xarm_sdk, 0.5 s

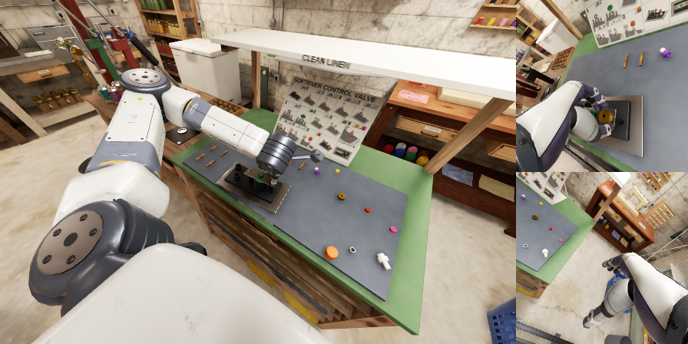R 290 -346 1195, 0 0 -100, 100 0 0, 96, tips 15 -12 123, 21 106 124, 4 106 125, -13 107 122, -28 104 102. L 452 241 963, 0 0 -100, -77 -63 0, 28, tips 15 -25 124, 24 -68 125, 6 -68 125, -10 -40 66, -21 -39 60. Base. Head 37 47. Camera 113 48 1402, 54 41 -73, 60 -80 0
right.set_servo_cartesian([289.8, -345.8, 1195.1, -180.0, 0.0, 90.0])
right.set_gripper_position(850)
right.move_thumb(15.0, -12.0, 123.1)
right.move_index(21.1, 105.6, 124.2)
right.move_middle(4.0, 106.3, 125.3)
right.move_ring(-12.5, 106.7, 121.6)
right.move_little(-28.1, 104.4, 102.2)
left.set_servo_cartesian([452.1, 241.1, 962.5, 180.0, 0.1, -50.7])
left.set_gripper_position(248)
left.move_thumb(14.9, -25.2, 124.3)
left.move_index(23.8, -68.1, 125.3)
left.move_middle(6.3, -68.2, 125.0)
left.move_ring(-9.8, -40.2, 66.2)
left.move_little(-21.0, -38.8, 59.9)
base.move(0.0, 0.0, 0.0)
head.move(37.0, 47.0)

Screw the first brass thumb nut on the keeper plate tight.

right.set_servo_cartesian([289.9, -346.0, 1195.1, -180.0, 0.0, 90.0])
left.set_servo_cartesian([452.1, 241.3, 962.4, 180.0, 0.1, -51.3])
left.set_gripper_position(172)
left.move_thumb(14.8, -25.9, 124.6)
left.move_index(23.9, -60.5, 125.3)
left.move_middle(6.3, -61.4, 125.0)
left.move_ring(-9.8, -40.3, 65.4)
left.move_little(-20.8, -38.7, 59.9)
base.move(0.0, 0.1, 0.0)
head.move(36.9, 47.0)
